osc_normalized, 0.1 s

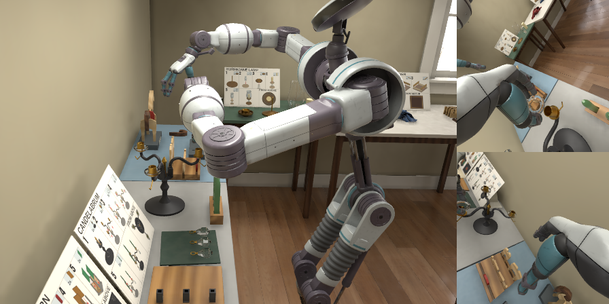R 623 -489 1171, -1 0 -100, 85 53 0, 119, tips 21 -14 152, 30 130 154, 6 130 154. L 538 -176 1068, 24 -10 -97, 44 90 2, 50, tips 21 -20 153, 34 -90 155, 9 -91 154. Base. Camera 564 1438 1653, -8 -92 -37, -100 7 4

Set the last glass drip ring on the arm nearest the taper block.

[0.000, 0.000, 0.000, 0.000, 0.000, 0.000, -1.00, 0.000, 0.000, 0.000, 0.000, 0.000, 0.000, 0.000, 0.000, 0.000, 0.000, 0.000, 0.000, 0.000, 0.000, 0.000, 0.41, 0.000, 0.000, 0.000, 0.000, 0.000, 0.000, 0.000, 0.000, 0.000, 0.000, 0.000, 0.000]
